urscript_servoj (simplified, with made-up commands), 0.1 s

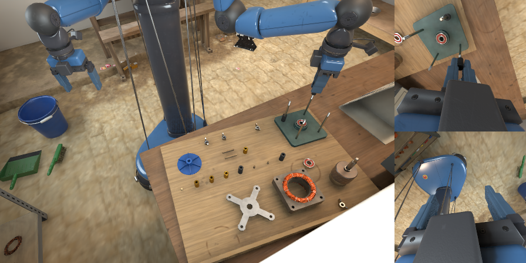R joints 12 -35 138 0 -103 -12, 215 -245 159, 0 0 -100, 0 -100 0, 94. L joints 55 2 108 0 -110 -163, 285 510 152, 0 0 -100, -95 31 0, 12. Torso joints 801. Base. Camera 812 155 635, -62 -3 -79, 3 100 -6
right: servoj([0.2154, -0.6169, 2.4112, 0.0022, -1.7936, -0.2154])
right: rq_move(0)
left: servoj([0.9606, 0.0313, 1.8824, -0.0021, -1.9162, -2.8466])
left: rq_move(222)
set_torso([0.801])
set_base([0.000, 0.000, 0.0000])

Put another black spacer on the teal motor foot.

left: servoj([0.9608, 0.0218, 1.8431, -0.0019, -1.8655, -2.8466])
left: rq_move(232)
set_base([0.000, 0.000, -0.0004])
